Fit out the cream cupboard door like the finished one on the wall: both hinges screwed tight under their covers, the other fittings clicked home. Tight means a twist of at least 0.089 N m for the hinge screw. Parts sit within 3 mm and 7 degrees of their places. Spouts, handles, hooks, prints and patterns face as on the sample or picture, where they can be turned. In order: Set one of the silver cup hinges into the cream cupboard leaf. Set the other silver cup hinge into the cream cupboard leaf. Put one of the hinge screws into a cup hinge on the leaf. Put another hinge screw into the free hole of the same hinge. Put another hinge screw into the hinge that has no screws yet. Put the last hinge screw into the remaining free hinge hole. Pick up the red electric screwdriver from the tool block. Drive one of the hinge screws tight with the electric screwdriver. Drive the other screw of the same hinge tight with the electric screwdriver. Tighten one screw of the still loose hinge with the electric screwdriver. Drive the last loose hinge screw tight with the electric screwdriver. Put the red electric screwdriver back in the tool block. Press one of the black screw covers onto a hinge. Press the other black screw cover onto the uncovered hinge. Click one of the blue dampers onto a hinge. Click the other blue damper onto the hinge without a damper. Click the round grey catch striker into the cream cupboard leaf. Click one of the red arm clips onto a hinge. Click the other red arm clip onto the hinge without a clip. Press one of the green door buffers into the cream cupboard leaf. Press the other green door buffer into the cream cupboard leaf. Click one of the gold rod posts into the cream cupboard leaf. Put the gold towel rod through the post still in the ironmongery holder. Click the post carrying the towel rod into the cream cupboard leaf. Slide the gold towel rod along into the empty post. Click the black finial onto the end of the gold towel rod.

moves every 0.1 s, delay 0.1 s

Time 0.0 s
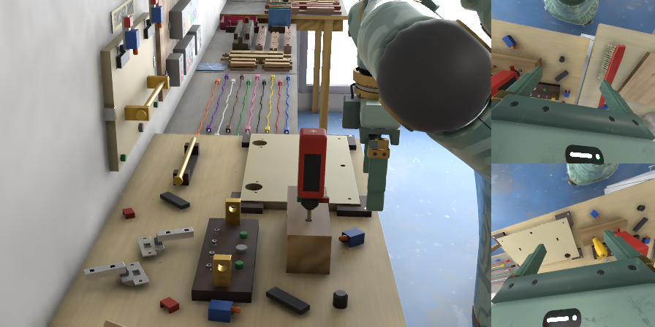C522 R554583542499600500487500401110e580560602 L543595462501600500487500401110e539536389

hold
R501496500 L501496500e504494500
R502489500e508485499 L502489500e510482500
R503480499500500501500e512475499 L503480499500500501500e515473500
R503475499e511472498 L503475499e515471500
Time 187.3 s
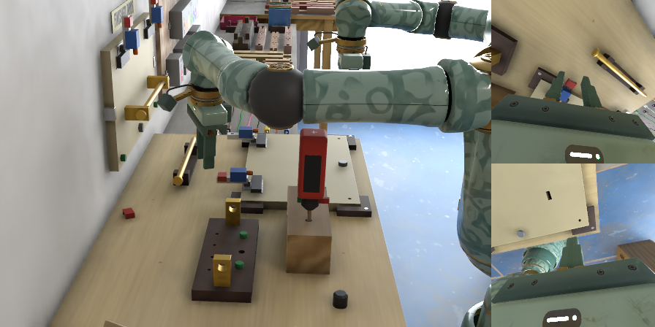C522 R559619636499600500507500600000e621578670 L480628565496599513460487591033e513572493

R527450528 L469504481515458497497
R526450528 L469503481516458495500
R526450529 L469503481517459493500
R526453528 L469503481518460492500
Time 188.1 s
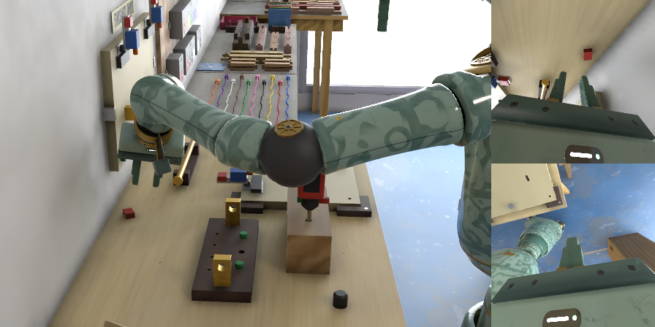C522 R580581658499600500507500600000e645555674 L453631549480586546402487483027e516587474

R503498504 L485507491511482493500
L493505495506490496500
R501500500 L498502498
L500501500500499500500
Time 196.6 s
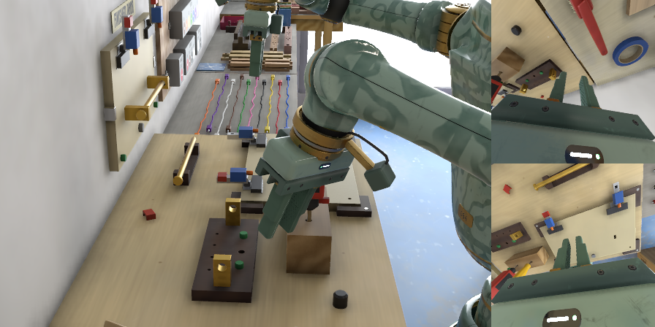C522 R502594593491599495526507596016e551564649 L512597443471594517424488436026e591572408

R467525468492547503505e480523473 L551467501488521488500
R468525468490547503500e483521473 L549468501489521487500
R468525468490546503504e486517474 L545472502491520488500
R468525468489546502500e487514472 L536480502494515490500
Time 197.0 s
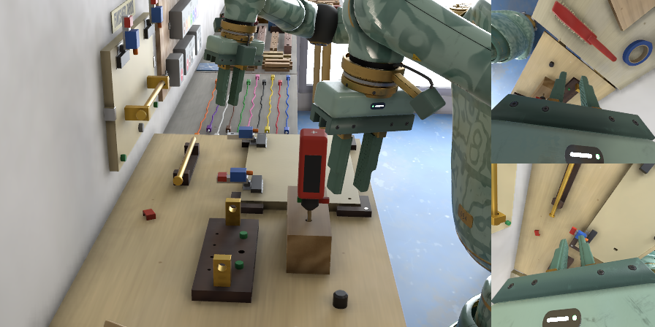C522 R488605578483598491582519554025e542574637 L533584443491599506406493465026e596560407

R468525468488546501504e488513472 L525489500496510492500
R467525468486546501500e489511471 L514496500498506495500
R466525468486545501505e490510469 L506499500499503498500
R467524468485545501500e491510467 L502500500
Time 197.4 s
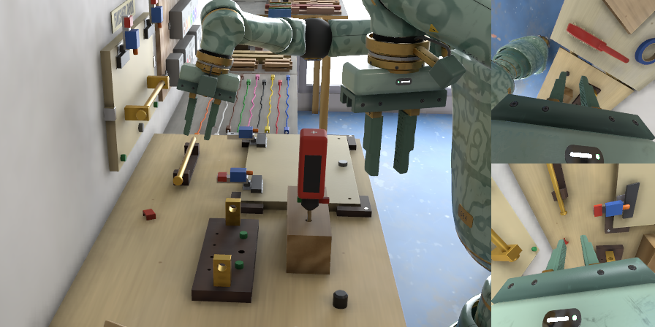C522 R474617564475596488596523485034e537580624 L542580443500600501402501478026e599554407

R468524468484545500504e493513463
R468524469483543500500e495516460
R470524471484539500500
R477521477487531500500
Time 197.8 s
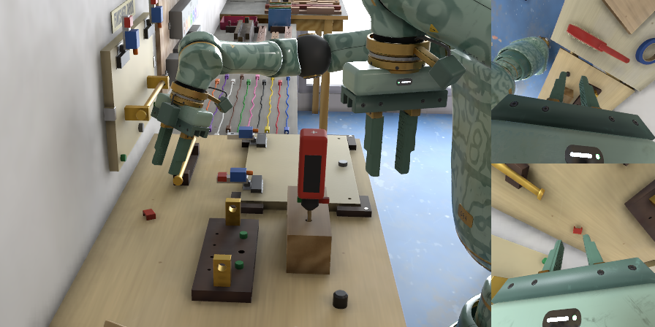C522 R460628550468593484566510425038e534585608 L543580443501600501402501479026e599554407

R484517484491522500500
R491510492495512501500
R496504498498505501503
R498500500
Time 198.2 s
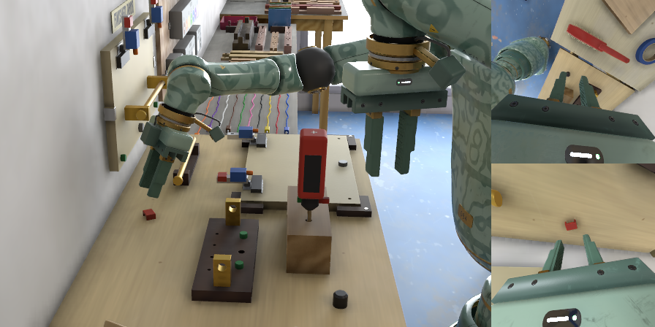C522 R455635544464592483542500409038e534589595 L543580443501600501402501479026e599554407

hold
hold
hold
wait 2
R501502501
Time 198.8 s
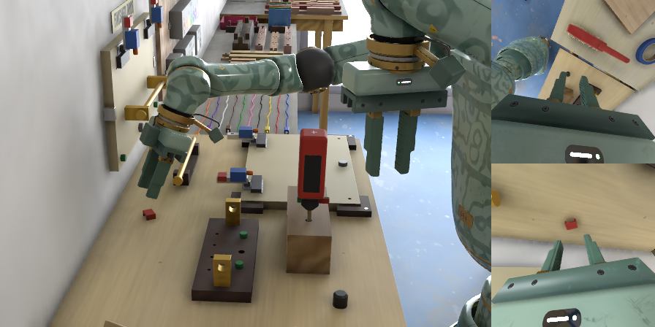C522 R454635544463591483542500409041e534589595 L543580443501600501402501479026e599554407

R501506501
R501513500499499500500
R501519500
R501520500
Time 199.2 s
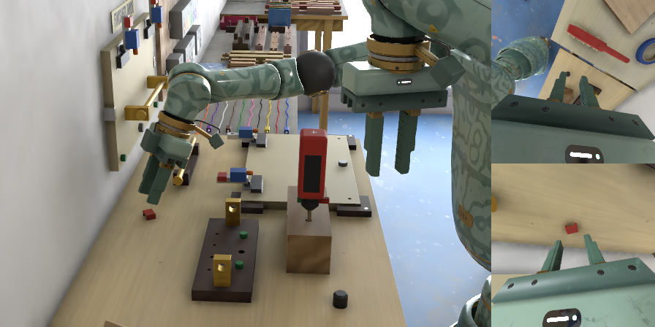C522 R455639544464591482542499409041e535591595 L543580443501600501402501479026e599554407

R501516500
R501510500500499500500
R501504500500499500478
R501502500
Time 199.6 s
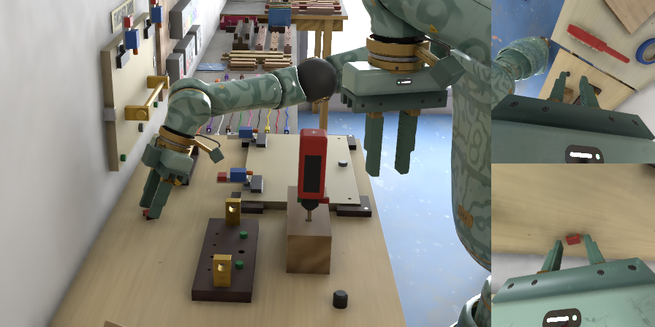C522 R455645544464591482543499410041e536594594 L543580443501600501402501479026e599554407

hold
hold
R500501500500500500494
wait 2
R501500500 L500500504
R501497500 L501502509500499500497
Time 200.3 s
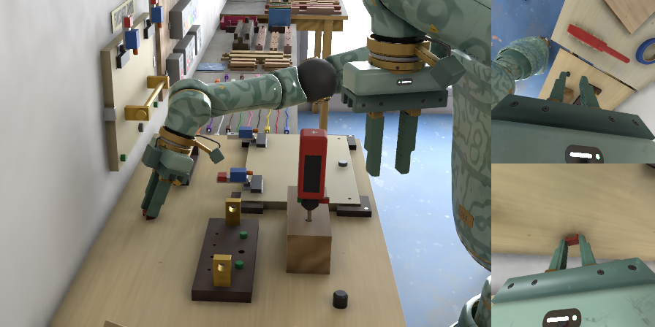C522 R455646544464591482543499410023e536594594 L543580443501600501402501479026e599554407

R500490500 L502507523
R501483501 L503512537500498500500
R503479503502496501500 L503516551500497500500
R505479505504491502500 L504519561500497500495
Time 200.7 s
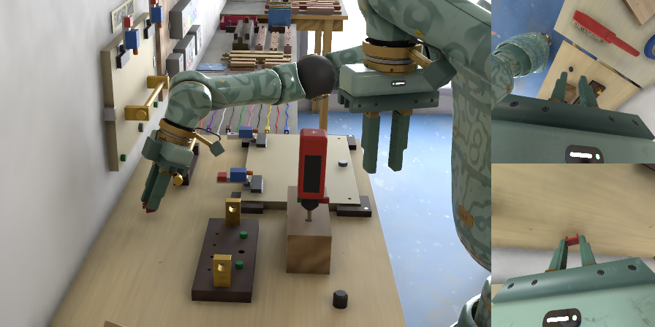C522 R455642544464591482543499410023e535593595 L543583453501600500403501477023e594555409

R510483510508481504500 L505520565501497500500
R515488515513470506500 L505521565501496500497
R519493518517462507500 L504521566501496500500
R521496520519457507500 L504521566501497500497
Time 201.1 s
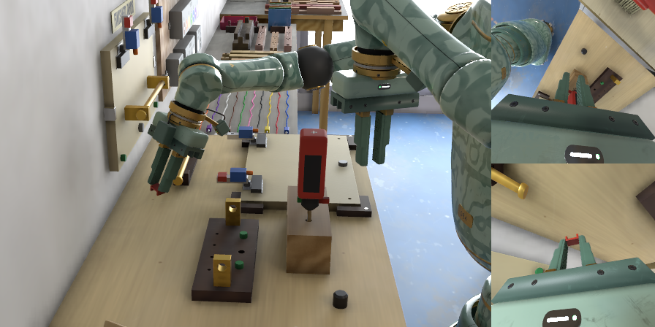C522 R460634549462591483571517432023e535591605 L545593483501600500404501471015e576561419

R523498522520455507500 L504521566501497500500
R523498522520455507500 L505521566500496500497
R522497522520455507500 L505521565500496500500
R520497523520455507500 L504521565501497500500
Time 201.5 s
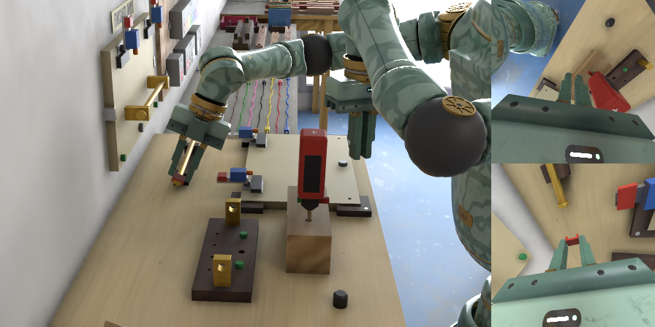C522 R469633558462591485592538499023e537587620 L547603512501600499406501466009e558568440

R517497524520455507500 L504523565501497500500
R514497525521455506500 L504526564501496501500
R513497526521455506500 L504530561501496501500
R512497526520455506500 L504533559501497500492
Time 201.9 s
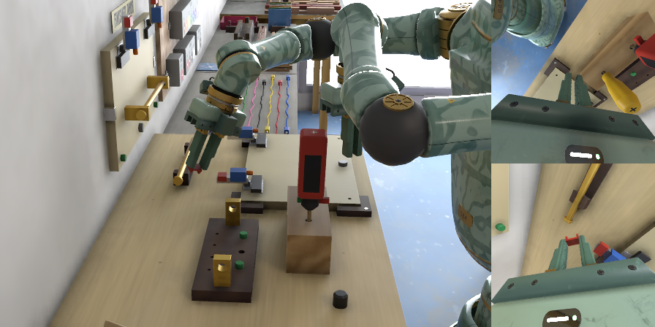C522 R476632569462592488565536567023e540581632 L548613540501600499408501461009e549576466

R512497525520455505500 L503536557501497500500
R512497525521455505500 L503536552500497501500
R512497525521456505500 L502532541
R512497525520456504500 L501525529501499501500
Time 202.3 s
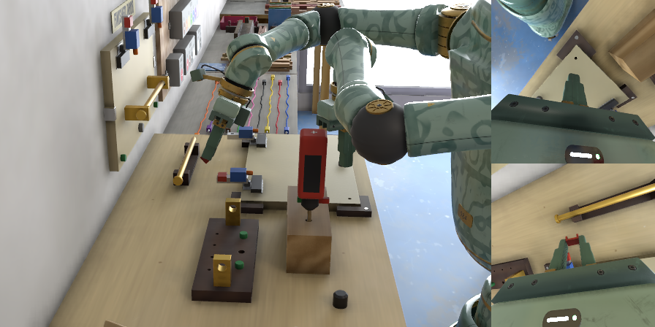C522 R481631581461592491502511599023e546575642 L550629563502600499410501457000e550585490

R511497526521455504500 L500516516
R511497525521455504500 L500508506
R512497525521455503500
R512497526521455503500e517487517
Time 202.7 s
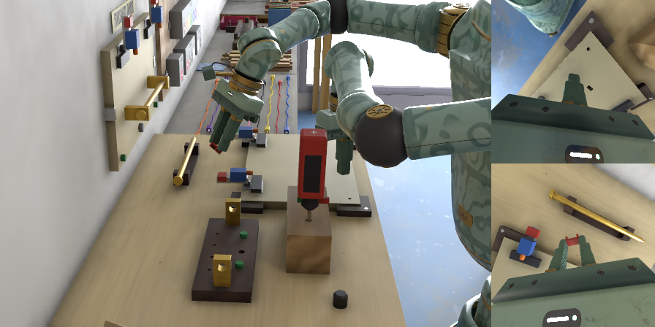C522 R485630592460592493440479577023e552570651 L550634570502600500410501456000e553589497

R511497526521455503500
R511497526521455502500
R510498526521455502500
R507498527521455502500 L500500500
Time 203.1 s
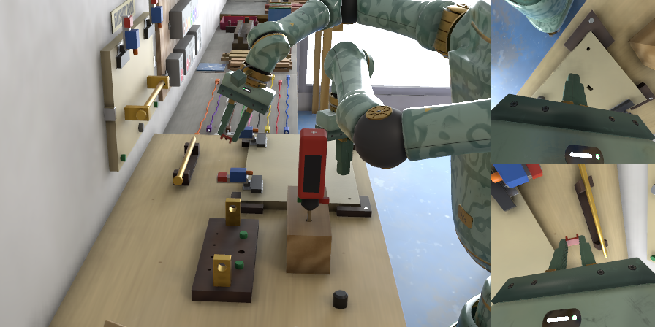C522 R490629604460592496409461512023e560566658 L550634570501600500410501456000e553589497

R504497529521455502500
R502497530522455501500
R501497530522455501500e515495509
R501497530521455501500e514495508
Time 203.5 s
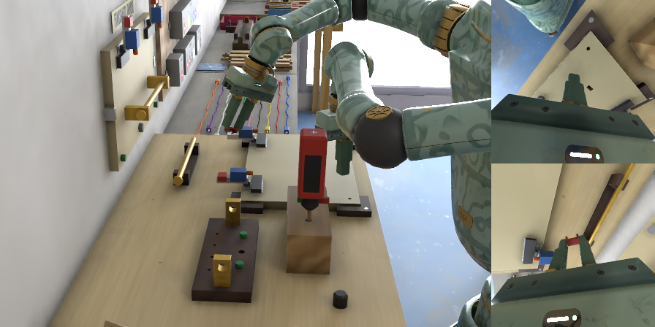C522 R491628615460591498422464449023e568565664 L550635570501600500410501456000e553589497

R501498529521457501500
R501500528520460501500
R501502522516467500500
R501503515512477500500
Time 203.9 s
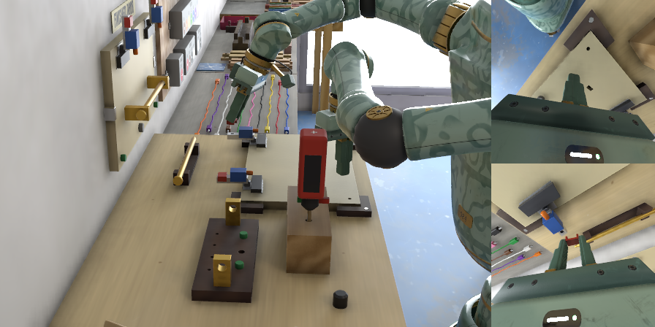C522 R491627628459591500472488405023e574564667 L550635570501600500410501456000e553589497

R500503508507487500500
R500502503
hold
R501500500500500500500
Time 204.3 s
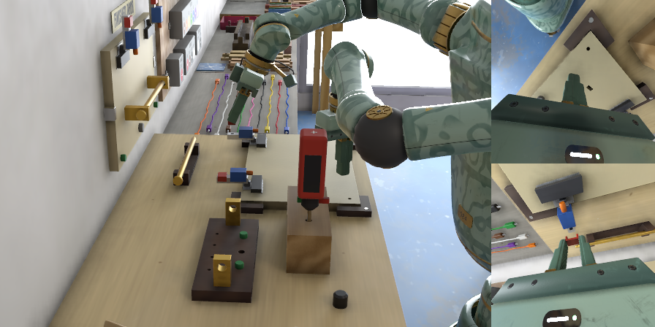C522 R491629633459591502495499400023e576565668 L550635570501600500410501456000e553589497

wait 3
R500502499 L501503500
R500506499 L501506500
R500512500501499500500 L500512499
R500516500 L500516499
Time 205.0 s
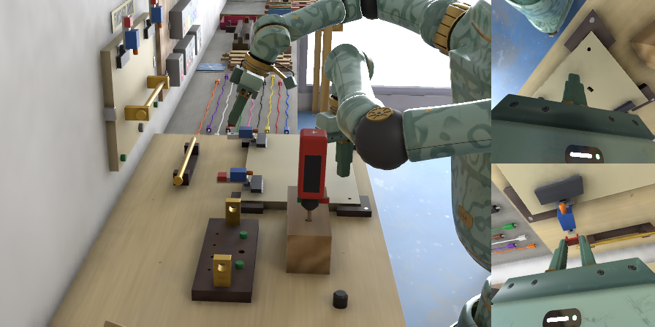C522 R491630633459591501495499400023e575565668 L550636570501600500410501456000e553590497

R500515500501500500500 L500515500
R500511500 L501510500
R501509500 L501505500
R501509500 L501503500
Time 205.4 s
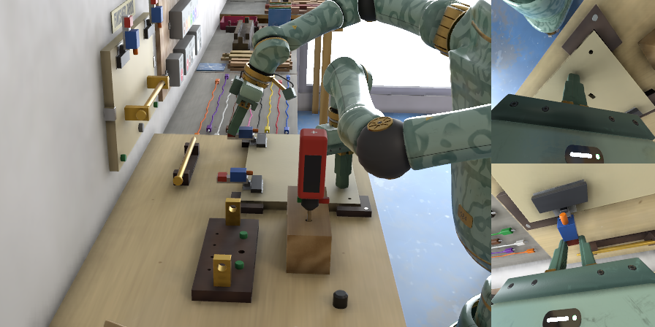C522 R491636633459591503495501400023e574566667 L550642570501600500410501456000e554594497

R501511500 L501504500
R500511500500500499500
hold
hold
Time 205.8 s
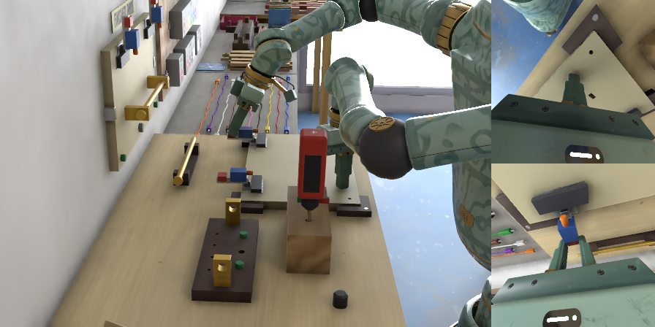C522 R491637633458591503495501400023e574567668 L550642570501600500410501456000e554594497

R500508500
R500506500
R500503500
R500501500499500499513
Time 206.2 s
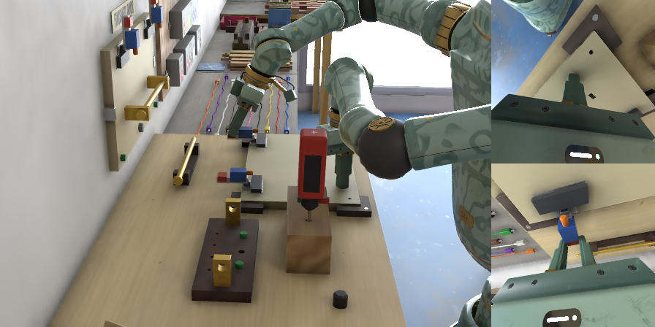C522 R491637633458591503495501400023e574567668 L550642570501600500410501456000e554594497

hold
hold
R500499499
hold
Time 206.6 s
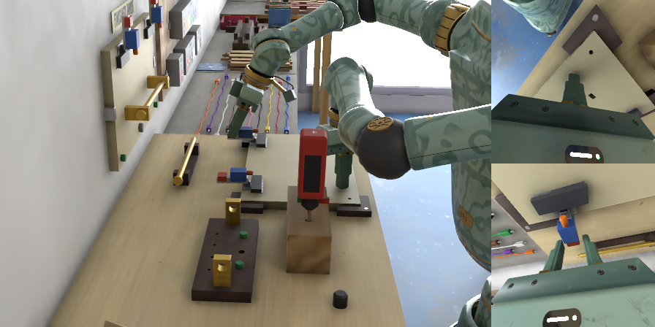C522 R491637633459591502495500400036e574567668 L550642570501600500410501456000e554594497

R500498500 L500503500
R500496500 L500501500
R500490500 L501495500
R500484499 L501488499
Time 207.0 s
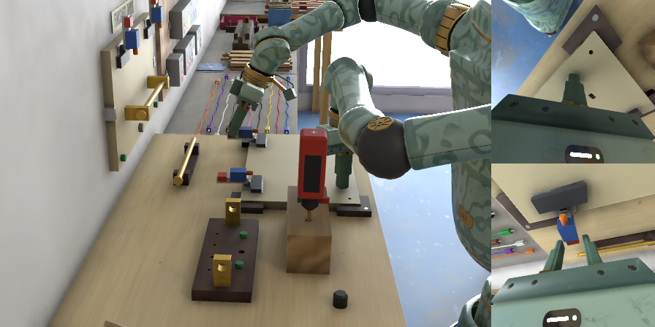C522 R491636633459591502495500400036e574567668 L550642570501600500410501456000e554594497

R501479495500501500500 L500480494
R502478488499503499500 L499475487
R502481473497506497500e485487491 L498470475500501500500
R502486459496510496500e476484485 L498465463500502500500
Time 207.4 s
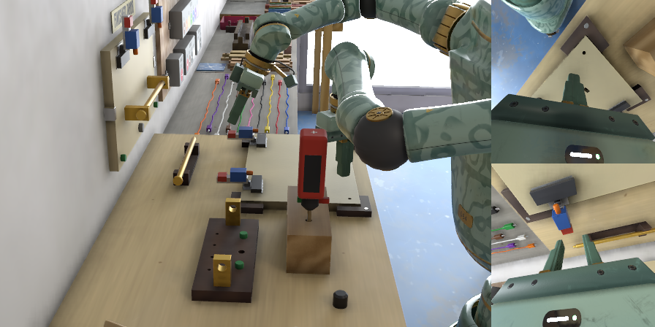C522 R492627629460592502492499400036e574565668 L549633566501600500410501456000e552589494

R503490446495513495500e467484477 L498462452500503500500
R503494439494515494497 L498461447499503499500
R503496437494515494500 L497463444499503499500
R504498436495515494500 L497466442499503500500
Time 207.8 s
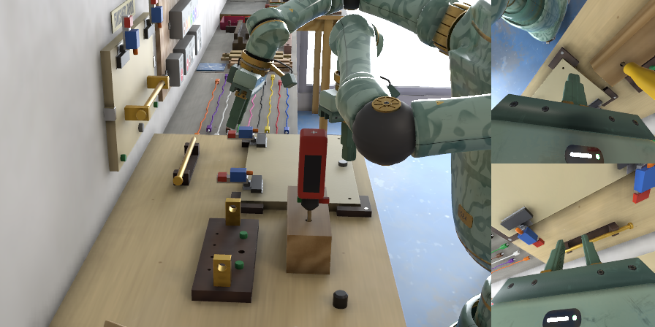C522 R493623605468595502471493405033e561558658 L548616545501600500408501460000e549580476

R504499436495516493500 L497470439499503500500
R504500436495516493500 L497474436499503499500
R504500436495516494500 L496477436500504499500e522486442
R504500436496516494497 L496477436500504500500e528486442
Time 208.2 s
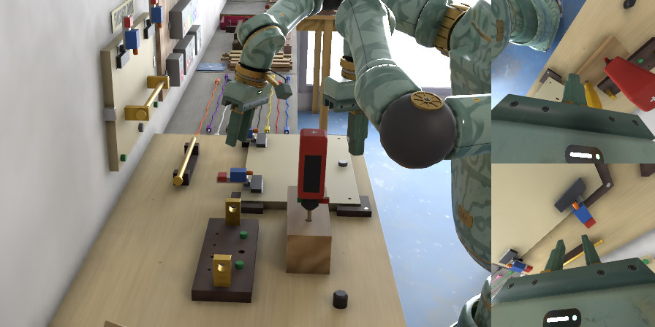C522 R494623580477597502451490414033e545555639 L547605521501600500407501464000e553570451

R504500436496516494500 L497477435499503500500e532483447
R504501436496517494500 L497477435499503499500
R504503437497517494500 L497477435499504499500
R504506438498516494500 L497477435499504500500
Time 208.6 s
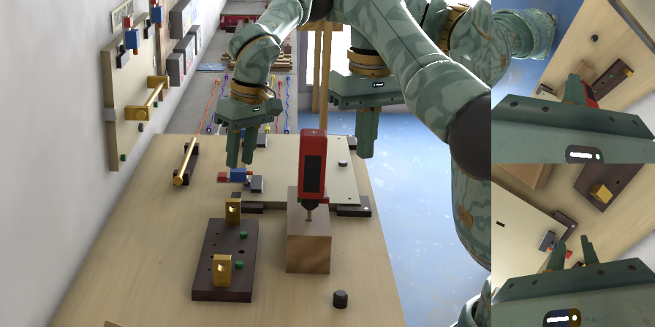C522 R497624548489599501427492432030e535556615 L545594490501600501405501470000e567564428

R504508439498515495500 L497477435499503500500
R503510443498514495500 L496478436499503500500
R502511455499512496500 L497479438499504500500
R501511469499508498500 L497481441499503500500
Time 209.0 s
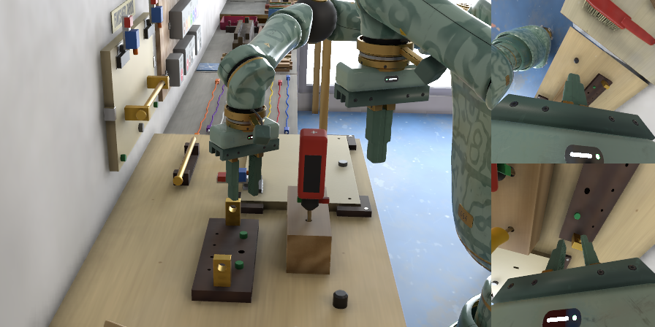C522 R499628522498600501413499450030e533562588 L544584462501600501403501475000e586556412

R500507485499504500500 L497487453499502500500
R499504495 L498493467499502500500
L499498482
R500500501500500500500 L500500493
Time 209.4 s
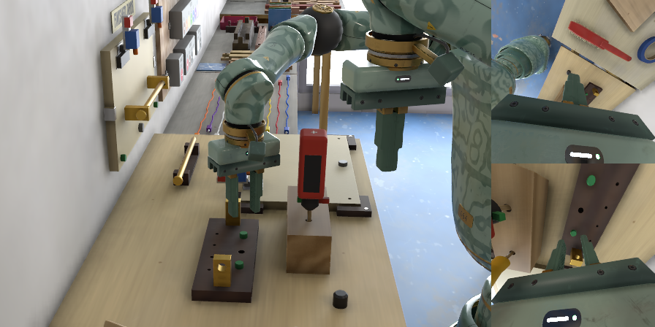C522 R499631515499600500410499456030e534565578 L543579444501600501402501479000e598553407

L500501498
hold
hold
R500500500
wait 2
R501502500
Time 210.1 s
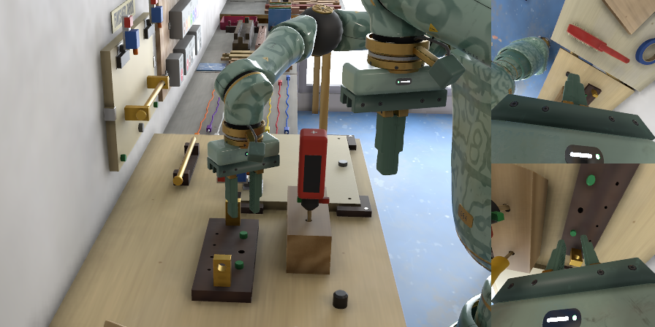C522 R499631515499600500410500456030e535566578 L543580443501600500402501478000e599553407

R501506500
R500513501
R500519501
R500520500
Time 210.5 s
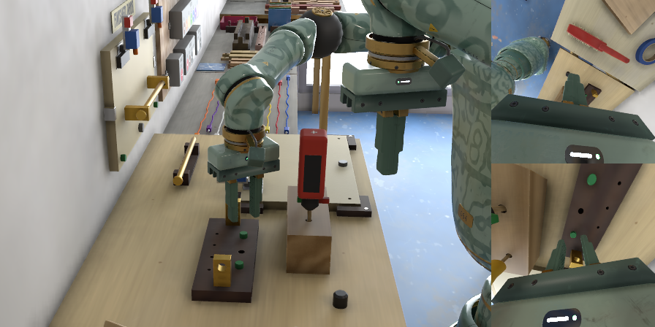C522 R499634515499600500410500456030e534567578 L543580443501600500402501478000e599553407

R500517500
R500511501
R501506501
hold
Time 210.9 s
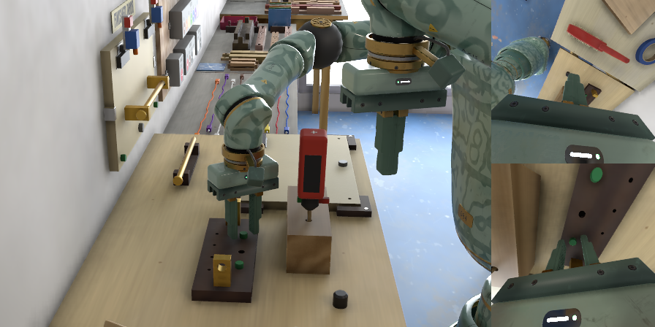C522 R499641515499600500410500456030e535572577 L542580443501600500402501478000e599553407

R500500500
R500500500499500500480
hold
hold
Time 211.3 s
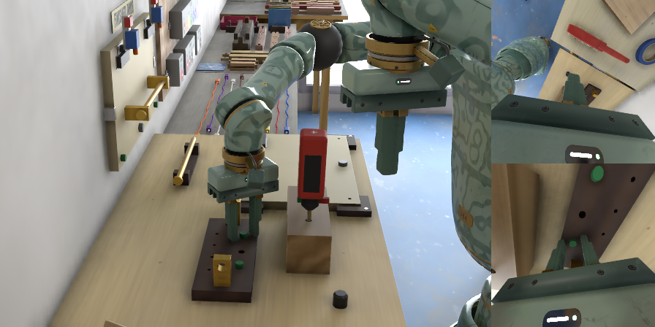C522 R499642515499600500410499456023e535573577 L543580443501600500402501478000e599553407

hold
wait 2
R500497500
R500495500
R501489500
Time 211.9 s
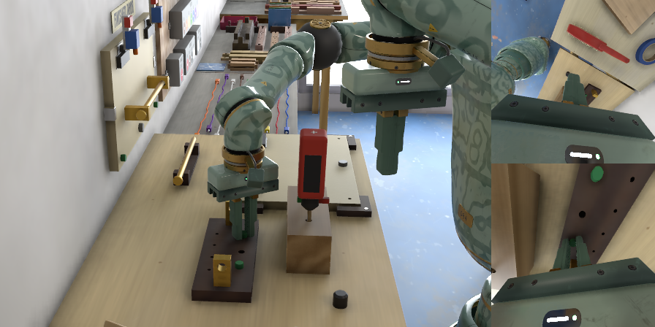C522 R499642515499600500410499456013e535572578 L542580443501600500402501478000e599553407

R501481501
R501472501
R501464500
R501461500
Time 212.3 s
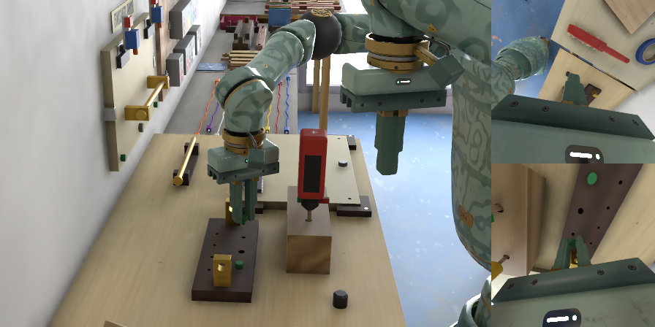C522 R499632516499600500410499456013e534567579 L542580443501600500402501478000e599553407

R500464500
R500475500
R501487500
R501495500
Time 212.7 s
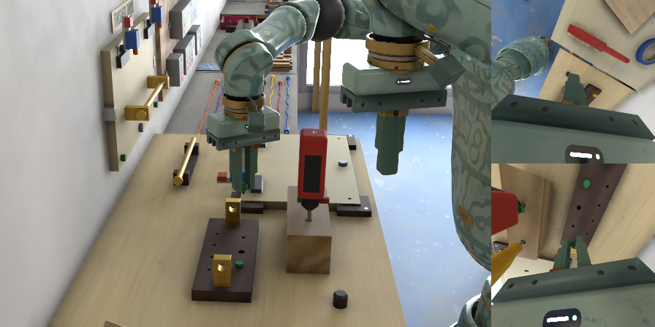C522 R499620515499600499410499456013e535559579 L543580443501600500402501478000e599553407

hold
hold
hold
B500496496
B499485483
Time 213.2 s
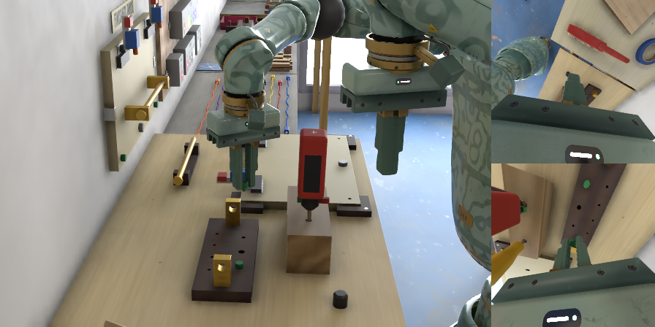C522 R499619515499600500410499456013e535558579 L542580443501600500402501479000e599553407

B498470465
R499499506 B497457450
B496450442
B495448441
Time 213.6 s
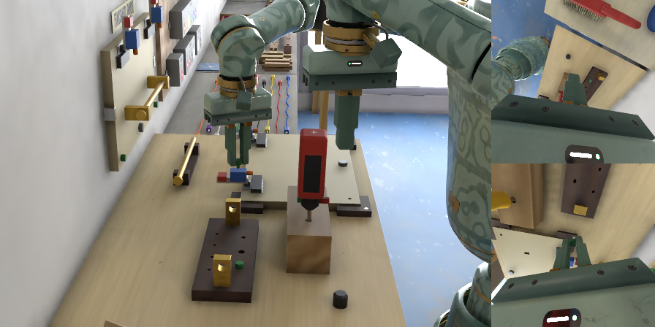C522 R496619547499600500406499467013e539558600 L531580470501600501400501490000e586553423

B496452445
B497462455
B498475471
B499490488
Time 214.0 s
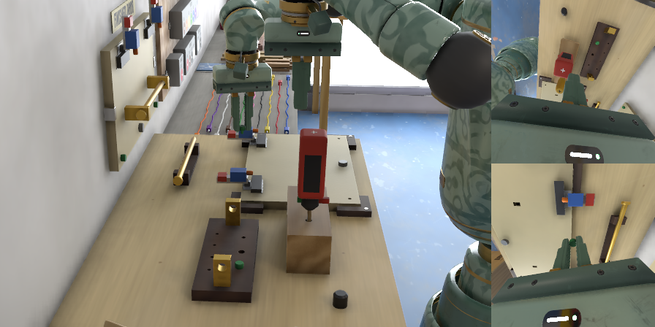C522 R498618586499600499402499480013e549558637 L521580505501600500400501504000e566553454

hold
hold
hold
hold
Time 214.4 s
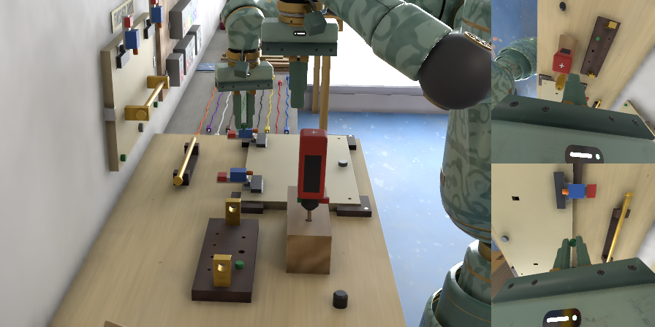C522 R499619590499600500402499482013e551558641 L521580508501600500400501506000e565553458

hold
hold
hold
hold
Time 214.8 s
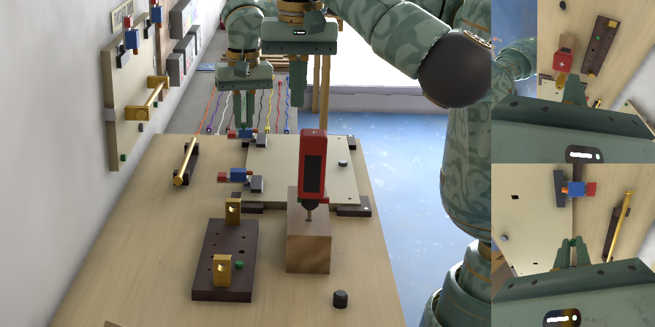C522 R499619590499600500402499482013e551558641 L521580509501600500400501506000e565553458

hold
R503500502
R508501506500501500500
R518503515500502500500
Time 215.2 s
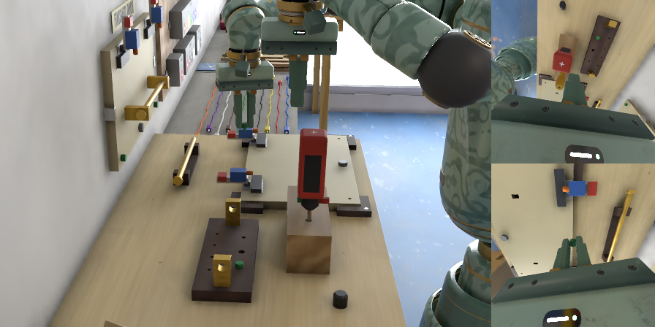C522 R499619591499600500402499482013e551558642 L521580509501600500400501506000e565553458

R529505525500503500500
R540508534500505500500
R547510539500506500500
R550510542500506499500
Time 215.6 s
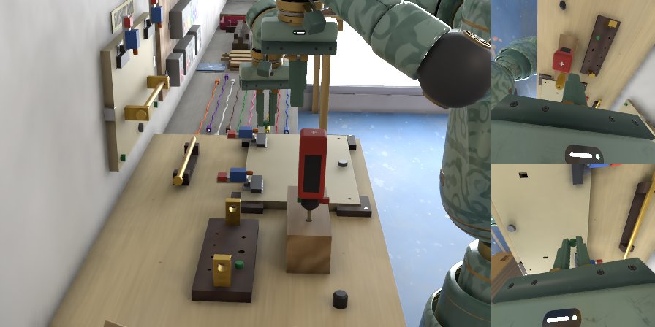C522 R513622603498600500401498488013e554557659 L521580509501600500400501506000e565553458

R551510543500506499500
R552511543500507499500
R552512543501507498500
R550512542501506498500
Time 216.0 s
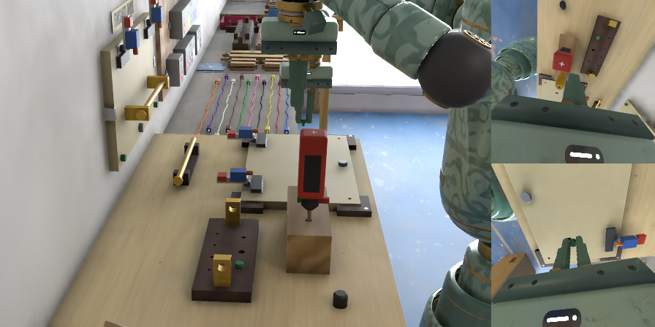C522 R532626619498600499400498497013e566559684 L521580509501600500400501506000e565553458

R547512539501505499500
R539512531500504499500
R528511522500504499500
R515508512
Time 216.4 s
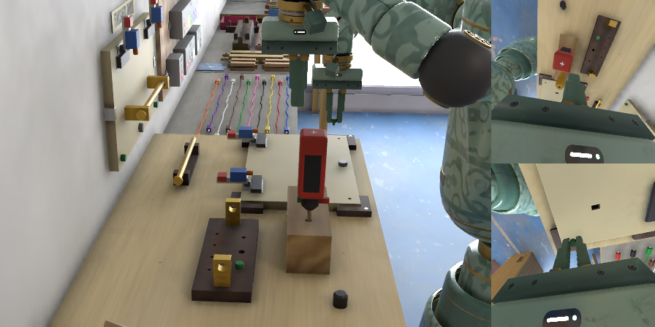C522 R552632637499600499400499505013e582562701 L521580509501600500400501506000e565553458

R506504505
hold
hold
R500500500
R500500500
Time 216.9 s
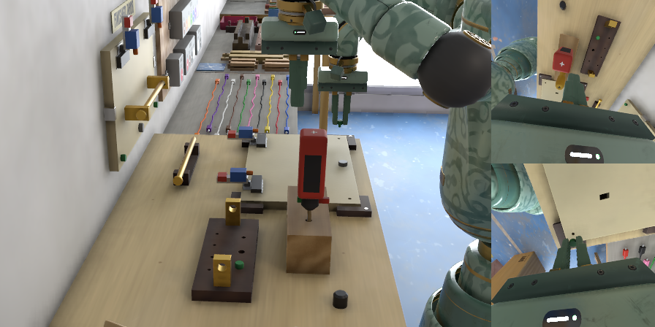C522 R555634639499600500400499507013e585563704 L521580509501600500400501506000e565553458

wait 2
R501502500
R501506500
R500512500
R500516500
